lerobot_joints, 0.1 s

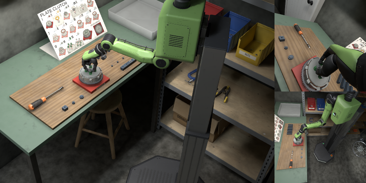R joints 4 1 99 -66 -2, 512 -166 976, 0 -4 -100, 100 2 0, 11, tips 14 29 125, 16 66 126, 6 44 75, -10 40 66. Torso joints 928. Base. Camera -66 1321 2317, 15 -71 -69, -97 -24 4
{"j1.pos": 4.2, "j2.pos": 1.1, "j3.pos": 99.1, "j4.pos": -66.2, "j5.pos": -1.7, "grip.pos": 11, "thumb_x.pos": 13.6, "thumb_y.pos": 28.5, "thumb_z.pos": 125.0, "index_x.pos": 16.2, "index_y.pos": 65.5, "index_z.pos": 125.7, "middle_x.pos": 6.4, "middle_y.pos": 43.6, "middle_z.pos": 75.0, "ring_x.pos": -10.0, "ring_y.pos": 40.4, "ring_z.pos": 66.2, "t1.pos": 928.4, "forward.pos": 0.0, "left.pos": 0.0, "turn_left.pos": 0.0}

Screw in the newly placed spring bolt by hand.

{"j1.pos": 4.3, "j2.pos": 1.1, "j3.pos": 99.0, "j4.pos": -66.2, "j5.pos": -1.7, "grip.pos": 0, "thumb_x.pos": 14.7, "thumb_y.pos": 37.1, "thumb_z.pos": 124.5, "index_x.pos": 15.8, "index_y.pos": 60.3, "index_z.pos": 125.7, "middle_x.pos": 6.4, "middle_y.pos": 43.4, "middle_z.pos": 74.7, "ring_x.pos": -10.0, "ring_y.pos": 40.2, "ring_z.pos": 66.1, "t1.pos": 928.4, "forward.pos": 0.0, "left.pos": 0.0, "turn_left.pos": 0.0}
